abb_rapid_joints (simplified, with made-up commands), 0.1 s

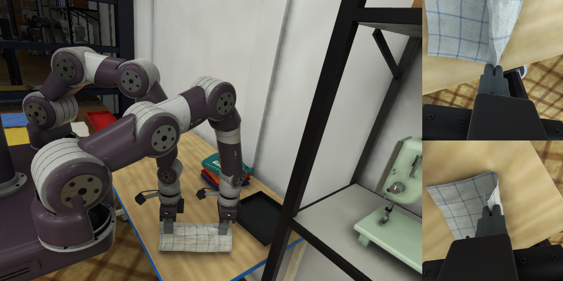R joints -6 68 -8 102 1 19 36, 479 -143 99, -1 0 -100, -51 -86 0, 2. L joints -43 37 43 87 -1 12 14, 322 -53 99, 1 -1 -100, -50 -86 0, 2. Torso joints 837. Base. Camera 32 -604 711, 55 72 -41, 82 -56 11
T_ROB_R: MoveAbsJ [-6.3,68.2,-8.4,101.5,0.6,18.9,36.1], v10, fine, tool0;
T_ROB_R: g_MoveTo 2.0;
T_ROB_L: MoveAbsJ [-42.9,36.9,43.5,86.8,-0.9,12.0,13.5], v10, fine, tool0;
T_ROB_L: g_MoveTo 2.0;
Set_torso [836.9];
Set_base [0.0,0.0,0.0];

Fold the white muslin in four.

T_ROB_R: MoveAbsJ [-7.2,69.4,-8.5,99.8,0.6,19.5,37.1], v80, fine, tool0;
T_ROB_R: g_MoveTo 0.9;
T_ROB_L: MoveAbsJ [-41.5,37.6,43.8,86.5,-0.7,11.2,12.0], v60, fine, tool0;
T_ROB_L: g_MoveTo 0.0;
